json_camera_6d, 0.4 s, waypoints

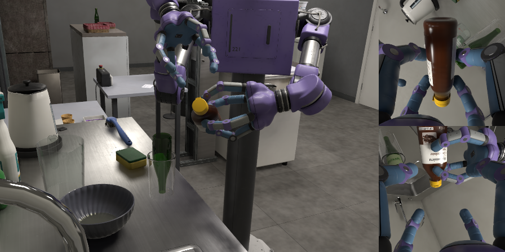R 9 -160 998, 34 86 -38, 47 -50 -73, 116, tips 0 -68 179, 68 0 178, 0 67 179, -67 0 179. L 51 -28 990, -96 19 18, 25 87 43, 60, tips 0 41 179, 42 -1 178, 2 -39 178, -39 2 178. Camera 522, 2 -94 -34
{"right": {"position": [0.009, -0.160, 0.998], "rotation": [0.817, -0.072, 0.572, 0.466, -0.502, -0.728], "gripper": 0.116, "thumb": [0.000, -0.068, 0.179], "index": [0.068, 0.000, 0.178], "middle": [0.000, 0.067, 0.179], "ring": [-0.067, 0.000, 0.179]}, "left": {"position": [0.051, -0.028, 0.990], "rotation": [0.071, -0.461, 0.884, 0.254, 0.866, 0.431], "gripper": 0.060, "thumb": [0.000, 0.041, 0.179], "index": [0.042, -0.001, 0.178], "middle": [0.002, -0.039, 0.178], "ring": [-0.039, 0.002, 0.178]}}

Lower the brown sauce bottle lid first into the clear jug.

{"right": {"position": [-0.017, -0.182, 0.991], "rotation": [0.791, 0.048, 0.610, 0.532, -0.545, -0.648], "gripper": 0.116, "thumb": [0.000, -0.068, 0.179], "index": [0.068, 0.000, 0.178], "middle": [0.000, 0.068, 0.179], "ring": [-0.068, 0.000, 0.179]}, "left": {"position": [0.011, -0.058, 0.954], "rotation": [-0.020, -0.934, 0.356, 0.190, 0.346, 0.919], "gripper": 0.045, "thumb": [0.000, 0.027, 0.173], "index": [0.024, 0.009, 0.171], "middle": [-0.006, -0.022, 0.171], "ring": [-0.024, -0.005, 0.172]}}
